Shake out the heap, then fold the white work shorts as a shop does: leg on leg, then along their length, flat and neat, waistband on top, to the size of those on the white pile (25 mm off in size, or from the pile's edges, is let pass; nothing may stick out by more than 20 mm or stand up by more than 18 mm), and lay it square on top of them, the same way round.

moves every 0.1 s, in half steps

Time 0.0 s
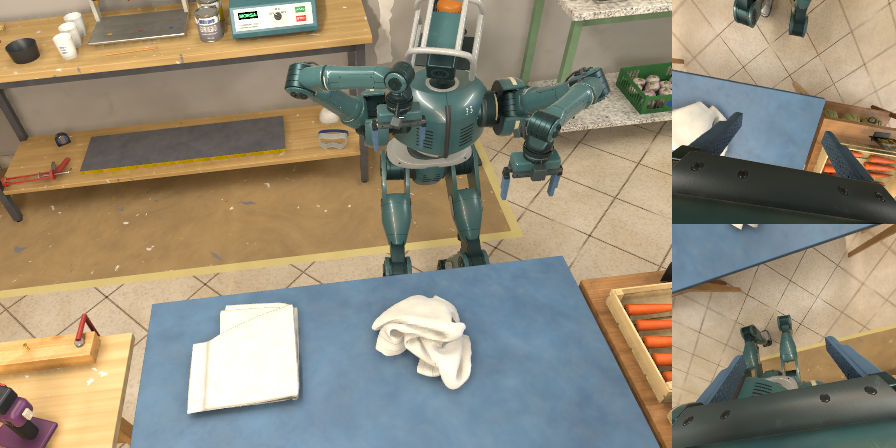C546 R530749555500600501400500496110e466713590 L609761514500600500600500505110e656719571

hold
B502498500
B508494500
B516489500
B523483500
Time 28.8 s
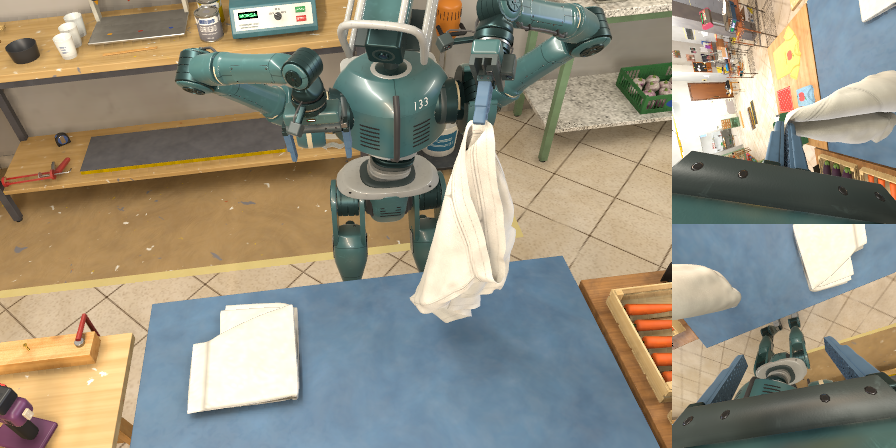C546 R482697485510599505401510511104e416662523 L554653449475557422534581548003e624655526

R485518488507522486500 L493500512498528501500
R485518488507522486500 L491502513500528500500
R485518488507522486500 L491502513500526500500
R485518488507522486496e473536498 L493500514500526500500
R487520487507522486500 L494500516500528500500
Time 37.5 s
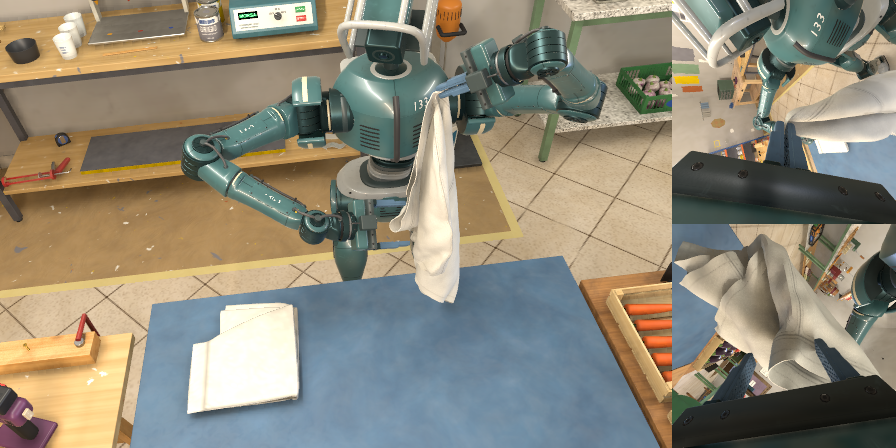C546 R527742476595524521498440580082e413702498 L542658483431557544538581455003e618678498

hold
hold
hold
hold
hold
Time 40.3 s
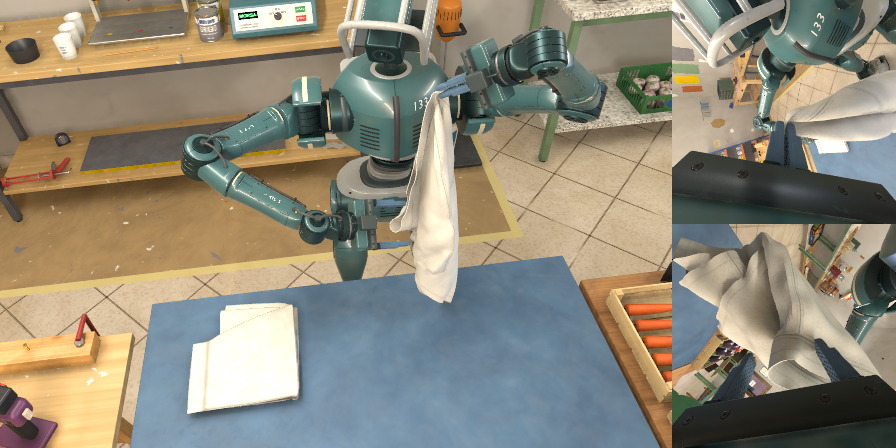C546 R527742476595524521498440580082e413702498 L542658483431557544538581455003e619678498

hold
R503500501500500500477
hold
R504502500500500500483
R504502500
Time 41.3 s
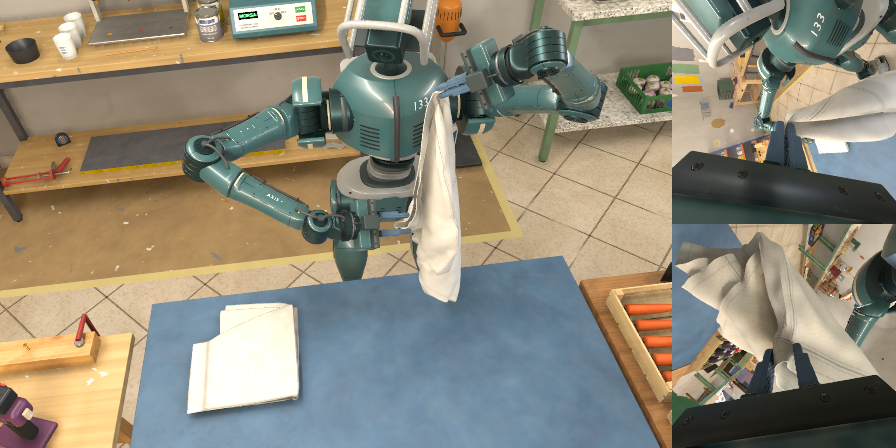C546 R529743476595524521497440580025e414702497 L542658483431557544538581455003e619678498

hold
hold
hold
R500500500500500500490
hold
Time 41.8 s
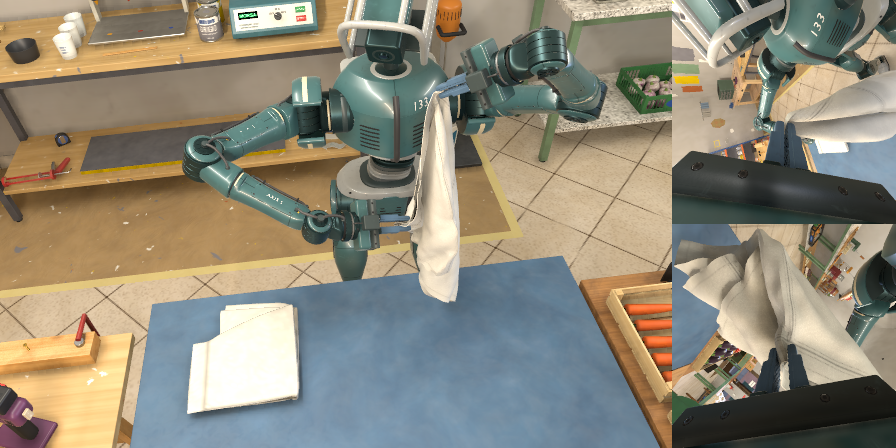C546 R529743476595524521497440580011e414702497 L542658483431557544538581455003e619678498

hold
hold
R500500500500500500495
R500500500500500500495
hold
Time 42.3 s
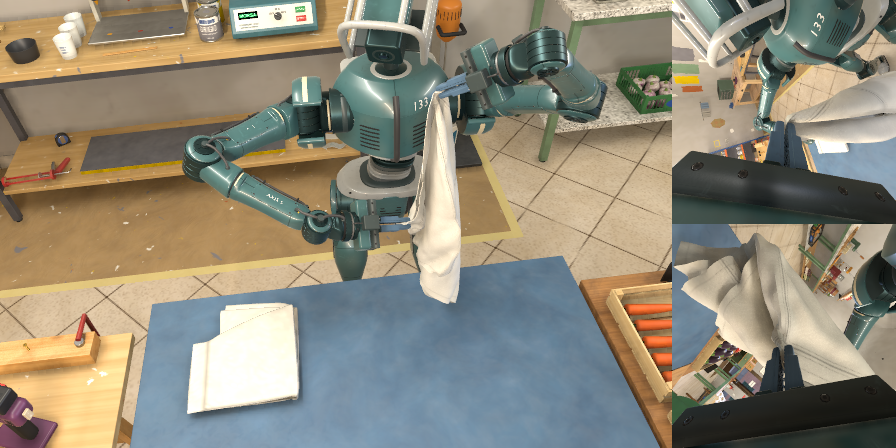C546 R529743476595524521497440580004e414702497 L542658483431557544538581455003e619678498

hold
hold
hold
hold
hold
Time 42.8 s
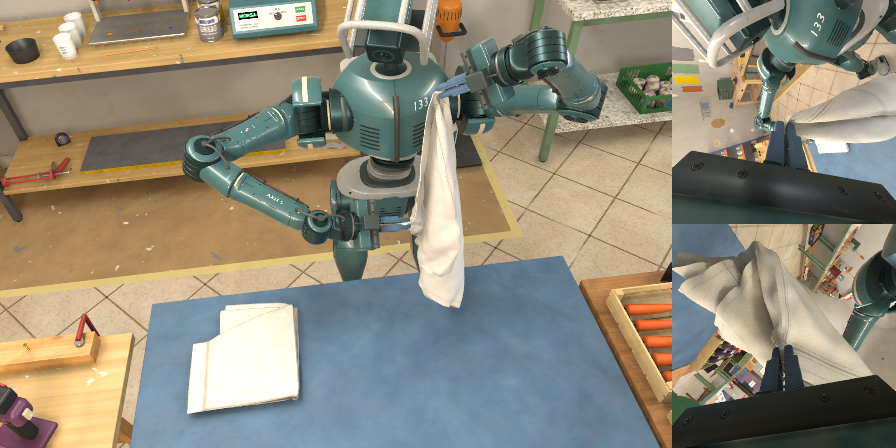C546 R529743476595524521497440580004e414702497 L542658483431557544538581455003e619678498

hold
hold
hold
hold
hold
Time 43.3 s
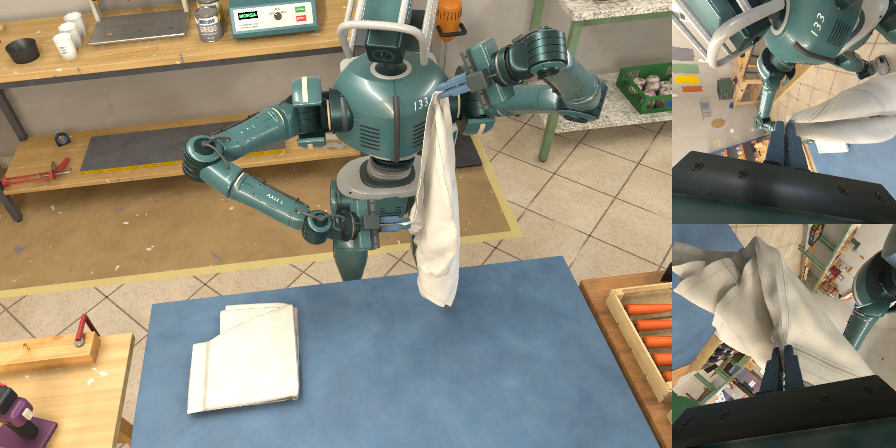C546 R529743476595524521497440580004e414702497 L542658483431557544538581455003e619678498

hold
hold
hold
hold
hold
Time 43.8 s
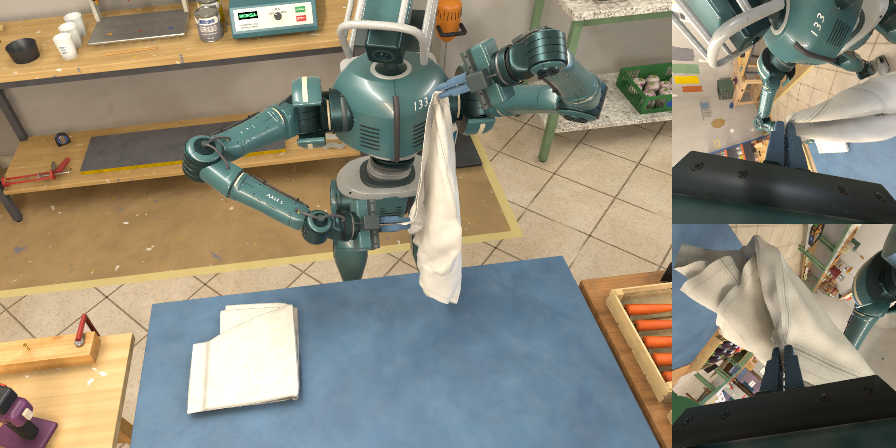C546 R529743476595524521497440580004e414702497 L542658483431557544538581455003e619678498

hold
hold
hold
hold
hold
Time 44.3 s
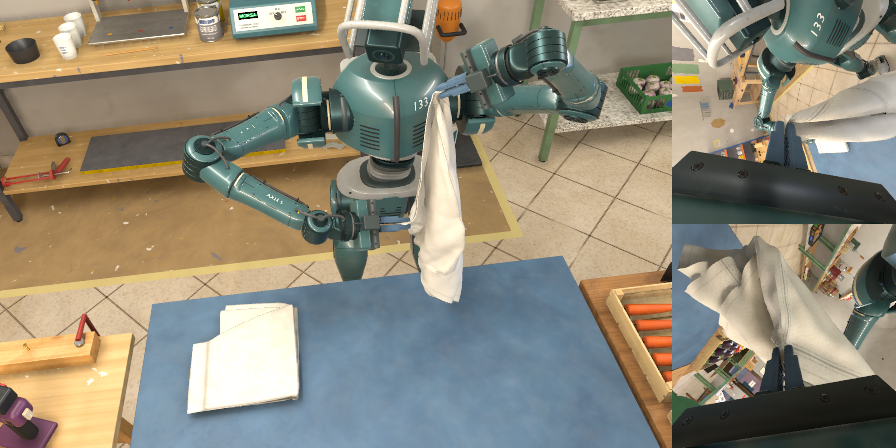C546 R529743476595524521497440580004e414702497 L542658483431557544538581455003e619678498

hold
hold
hold
hold
hold
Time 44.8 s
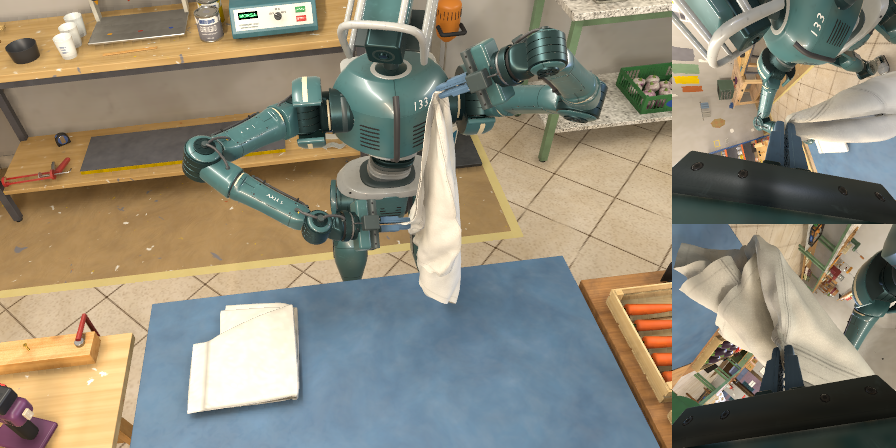C546 R529743476595524521497440580004e414702497 L542658483431557544538581455003e619678498

hold
hold
hold
hold
hold
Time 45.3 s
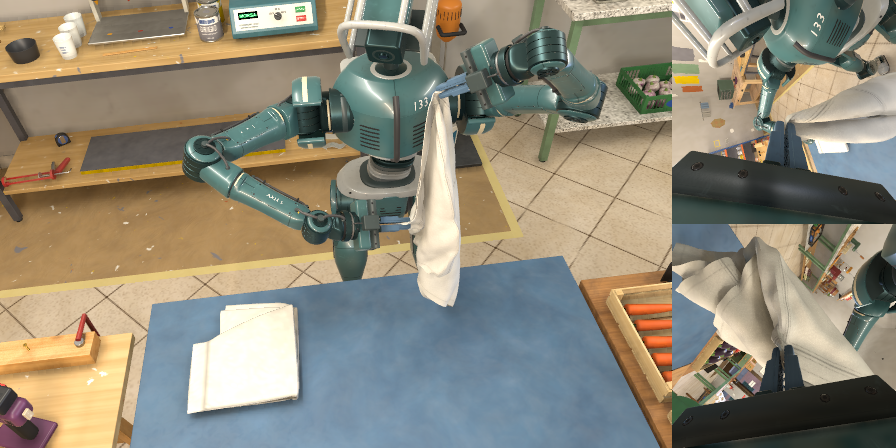C546 R529743476595524521497440580004e414702497 L542658483431557544538581455003e619678498

hold
hold
hold
hold
hold
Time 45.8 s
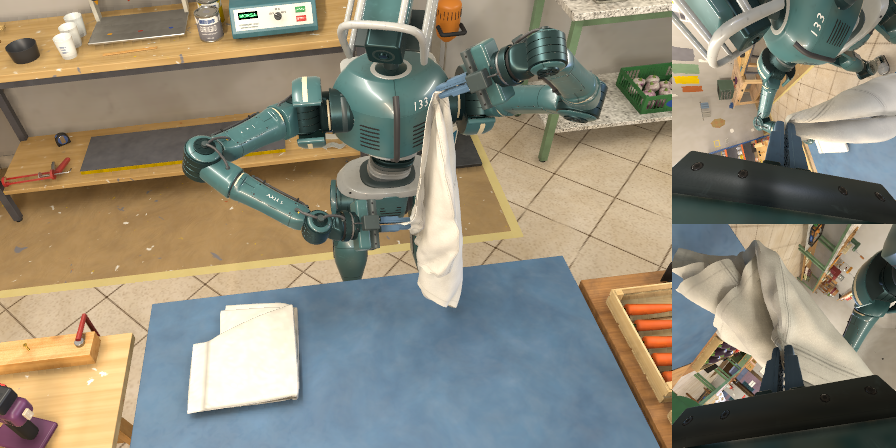C546 R529743476595524521497440580004e414702497 L542658483431557544538581455003e619678498

hold
hold
hold
hold
hold
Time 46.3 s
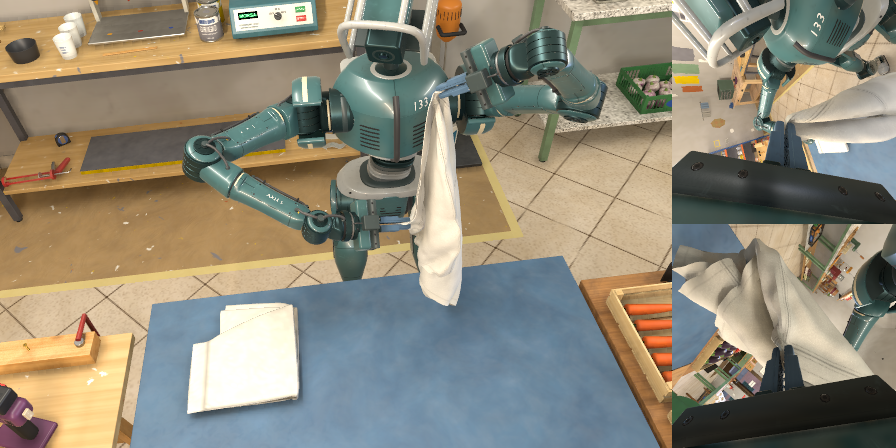C546 R529743476595524521497440580004e414702497 L542658483431557544538581455003e619678498

hold
hold
hold
hold
hold
